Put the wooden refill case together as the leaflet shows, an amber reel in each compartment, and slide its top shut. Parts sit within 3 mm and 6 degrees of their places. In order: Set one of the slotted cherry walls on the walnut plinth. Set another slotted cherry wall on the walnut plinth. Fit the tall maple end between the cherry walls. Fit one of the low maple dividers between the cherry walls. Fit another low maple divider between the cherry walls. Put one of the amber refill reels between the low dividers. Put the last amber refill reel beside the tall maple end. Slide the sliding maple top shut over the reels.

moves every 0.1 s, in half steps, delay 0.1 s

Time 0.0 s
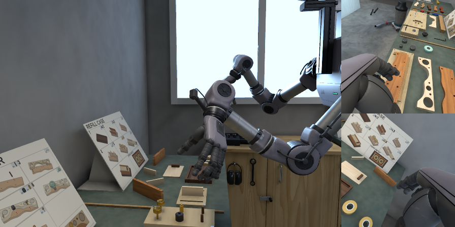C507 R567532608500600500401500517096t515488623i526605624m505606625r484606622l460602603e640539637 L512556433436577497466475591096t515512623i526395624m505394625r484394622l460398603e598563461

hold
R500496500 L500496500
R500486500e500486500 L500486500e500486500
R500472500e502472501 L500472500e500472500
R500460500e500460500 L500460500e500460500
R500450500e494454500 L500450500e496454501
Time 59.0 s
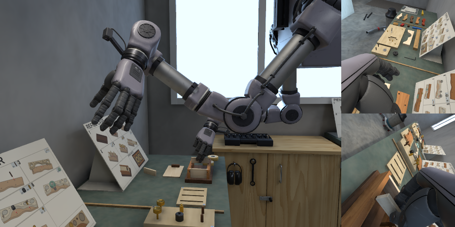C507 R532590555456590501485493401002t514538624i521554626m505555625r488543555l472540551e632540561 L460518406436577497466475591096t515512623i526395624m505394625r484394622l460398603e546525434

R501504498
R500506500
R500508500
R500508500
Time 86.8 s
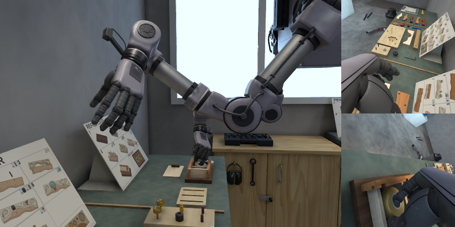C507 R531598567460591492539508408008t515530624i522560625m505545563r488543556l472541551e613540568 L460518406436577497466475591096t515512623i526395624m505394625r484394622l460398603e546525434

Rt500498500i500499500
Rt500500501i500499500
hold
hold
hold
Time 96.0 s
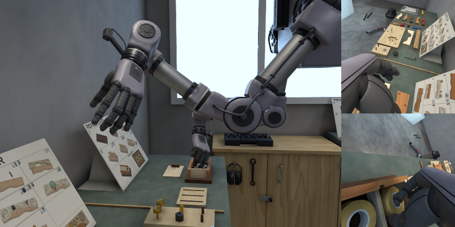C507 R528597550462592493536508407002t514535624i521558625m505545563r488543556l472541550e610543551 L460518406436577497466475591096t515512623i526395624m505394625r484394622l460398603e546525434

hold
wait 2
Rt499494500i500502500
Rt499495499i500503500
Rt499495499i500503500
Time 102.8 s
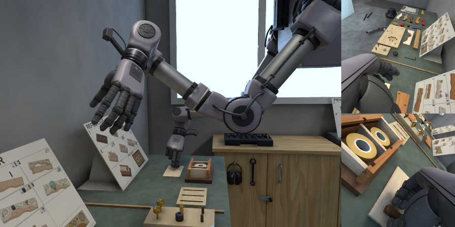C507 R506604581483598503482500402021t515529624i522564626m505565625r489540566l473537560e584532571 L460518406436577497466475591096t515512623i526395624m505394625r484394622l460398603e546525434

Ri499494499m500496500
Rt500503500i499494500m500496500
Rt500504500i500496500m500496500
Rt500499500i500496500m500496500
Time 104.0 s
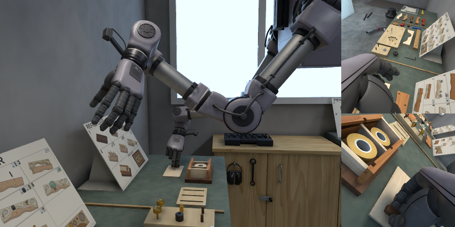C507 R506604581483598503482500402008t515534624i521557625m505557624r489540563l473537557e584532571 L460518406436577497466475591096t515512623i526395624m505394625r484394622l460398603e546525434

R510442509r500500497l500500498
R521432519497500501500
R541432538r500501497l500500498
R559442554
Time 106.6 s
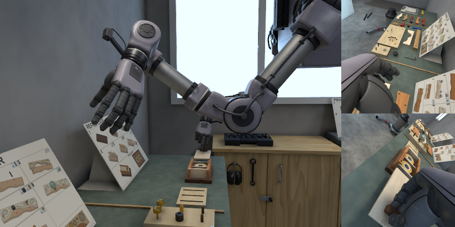C507 R544593611484599500481497402008t515534624i521557625m505557625r488543555l472539551e621521601 L460518406436577497466475591096t515512623i526395624m505394625r484394622l460398603e546525434

R497500491
hold
hold
hold
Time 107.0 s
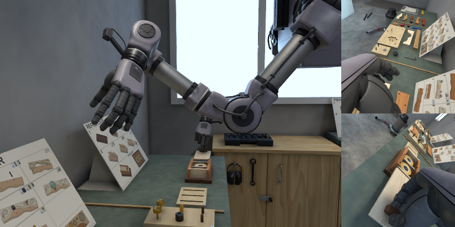C507 R543593609484599499481496402008t515534624i521557625m505557625r488543555l472539551e621521600 L460518406436577497466475591096t515512623i526395624m505394625r484394622l460398603e546525434

R501500498t505529487i499482492l500501500
R500500494
R500500492
R500500494
R499500496
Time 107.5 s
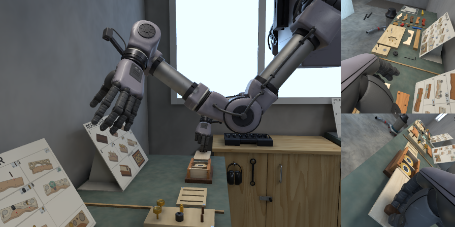C507 R543593608484599499481496402008t515534624i521557625m505557625r488543555l472540551e621522600 L460518406436577497466475591096t515512623i526395624m505394625r484394622l460398603e546525434

R499500496
R499500496
R499500496
hold
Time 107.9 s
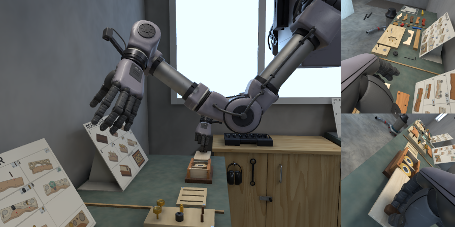C507 R543593607484599499481496402008t515534624i521557625m505557625r488543555l472540551e621522600 L460518406436577497466475591096t515512623i526395624m505394625r484394622l460398603e546525434

R499500496
R499500496
R499500496
R499498497
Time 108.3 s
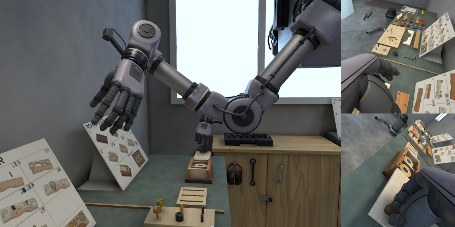C507 R543593606484599499481496402008t515534624i521557625m505557625r488543555l472540551e621522599 L460518406436577497466475591096t515512623i526395624m505394625r484394622l460398603e546525434

R499498497
hold
hold
hold
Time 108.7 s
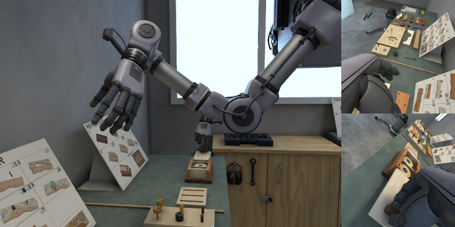C507 R543593606484599499481496402008t515534624i521557625m505557625r488543555l472540551e622522599 L460518406436577497466475591096t515512623i526395624m505394625r484394622l460398603e546525434

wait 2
R497502491499498502500
R495502482
R493502470499498502500
R493500468
R492500464
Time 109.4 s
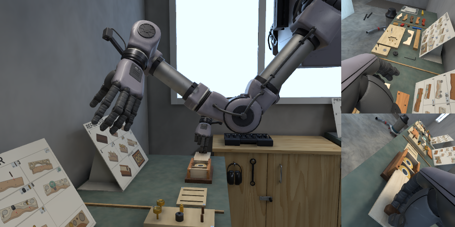C507 R542594602483598499483496402008t515534624i521557625m505557625r488543555l472540551e622524597 L460518406436577497466475591096t515512623i526395624m505394625r484394622l460398603e546525434

R492500460
R491500455t504529488i498481492m500487494
R492500453
R490500451
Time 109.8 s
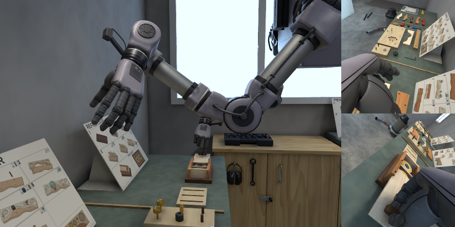C507 R540594593482598499483496402008t515534624i521557626m505557625r488543555l472540551e623528592 L460518406436577497466475591096t515512623i526395624m505394625r484394622l460398603e546525434

R490500451
R490500451
R492500453
R491500455
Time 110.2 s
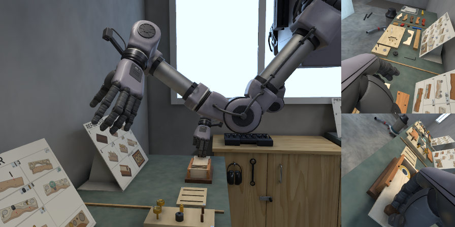C507 R538594583482598499483496402008t515534624i521556626m505557625r488543555l472540551e623532585 L460518406436577497466475591096t515512623i526395624m505394625r484394622l460398603e546525434

R491500455
R492500460
R495500463
R495500469
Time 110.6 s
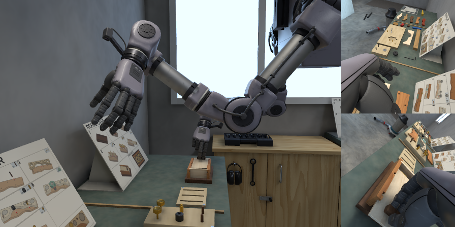C507 R536593575482598499483496402008t515534624i521556626m505557625r488543555l472540551e623536578 L460518406436577497466475591096t515512623i526395624m505394625r484394622l460398603e546525434

R495502475
R497500484
R497500491
R500502494
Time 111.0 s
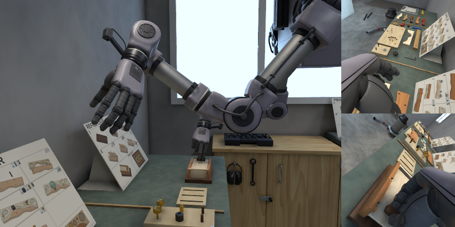C507 R536593570482598499483496402008t515534624i521556626m505557625r488543555l472540551e622537575 L460518406436577497466475591096t515512623i526395624m505394625r484394622l460398603e546525434

R499502496
hold
hold
hold
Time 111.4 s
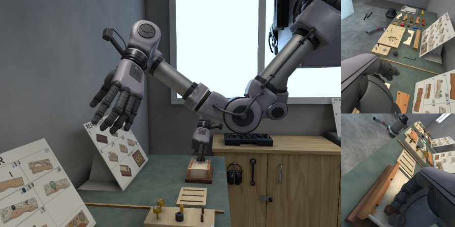C507 R536593570482598499483496402008t515533624i521557626m505557625r488543555l472540551e622537574 L460518406436577497466475591096t515512623i526395624m505394625r484394622l460398603e546525434

Rt502516495i499490496m500494497
Rt500499500i500499500m500499500
Ri500501500m500501500
hold
Rt500500499i500501500m500501500
R500500500i500501500m500501500
Rt500496500i501506500m500506500r500500501
Rt501493500i501512499m500509499r500498505l500499504
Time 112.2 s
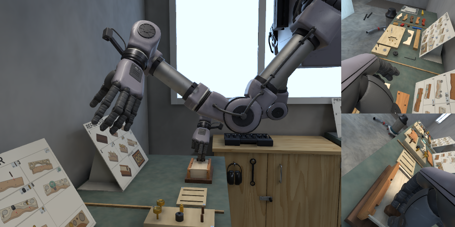C507 R536594570483598499483496402013t514531624i521558626m505559626r488543555l472540551e622537574 L460518406436577497466475591096t515512623i526395624m505394625r484394622l460398603e546525434

Ri501512499m500508500r500499505l501497505
Rt500497500i501506500m500504500r500499505l501498506
Ri500500501r500499505l500499504
Rt500501500i500498500r500499505l500500503
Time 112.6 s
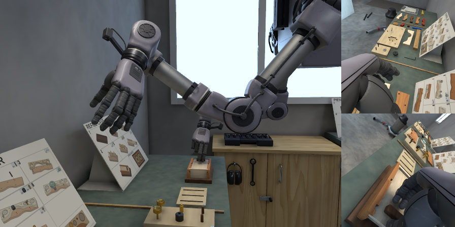C507 R536594570483598499483496402029t515525624i523570625m505567625r488542561l473538557e622537574 L460518406436577497466475591096t515512623i526395624m505394625r484394622l460398603e546525434

R500490500t500502500i500498500r500499504l500500502
R500472500
R502450501l500500501
R506432500
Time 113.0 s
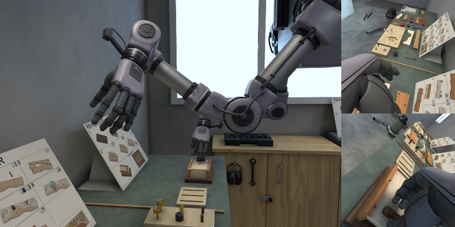C507 R536590569482598499483496402026t515526624i522568625m505567625r489540566l473538559e623536577 L460518406436577497466475591096t515512623i526395624m505394625r484394622l460398603e546525434

R516420495
R533412489500500500500
R547418485
R551436485
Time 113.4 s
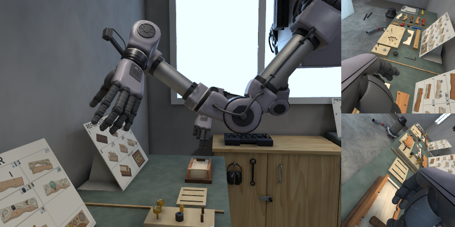C507 R540573568482598500483497402026t515526624i522568625m505567625r489540566l473538559e631530587 L460518406436577497466475591096t515512623i526395624m505394625r484394622l460398603e546525434

R547454483
R538470485
R524482489
hold
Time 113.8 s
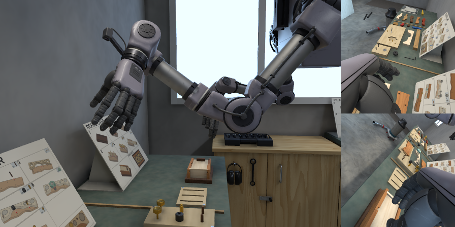C507 R549564565482598500482496402026t515526624i522568625m505567625r489540566l473538559e639521597 L460518406436577497466475591096t515512623i526395624m505394625r484394622l460398603e546525434

R503498499
hold
hold
hold
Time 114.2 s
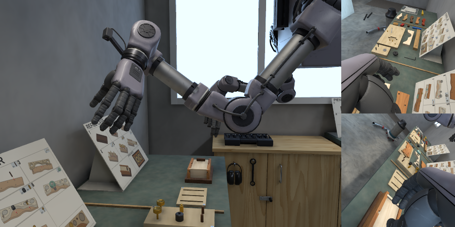C507 R550564565482598499483496402026t515526624i522568625m505567625r489540566l473538559e640520597 L460518406436577497466475591096t515512623i526395624m505394625r484394622l460398603e546525434

R499500502
hold
R499502502
hold
hold
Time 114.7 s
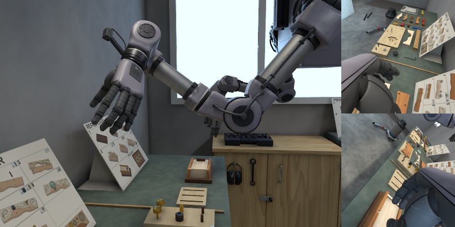C507 R550564565482598499483496402026t515526624i522568625m505567625r489540566l473538559e640520598 L460518406436577497466475591096t515512623i526395624m505394625r484394622l460398603e546525434

hold
hold
hold
hold
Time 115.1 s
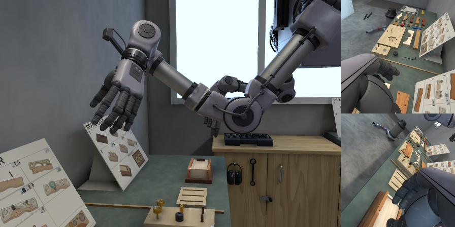C507 R550564565482598499483496402026t515526624i522568625m505567625r489540566l473538559e640520598 L460518406436577497466475591096t515512623i526395624m505394625r484394622l460398603e546525434

hold
hold
hold
hold
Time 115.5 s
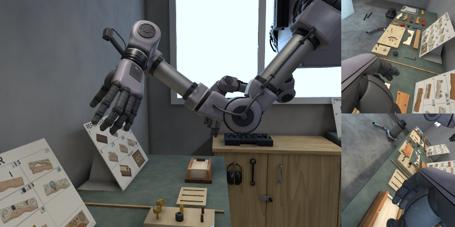C507 R550564565482598499483496402026t515526624i522568625m505567625r489540566l473538559e640520597 L460518406436577497466475591096t515512623i526395624m505394625r484394622l460398603e546525434

done
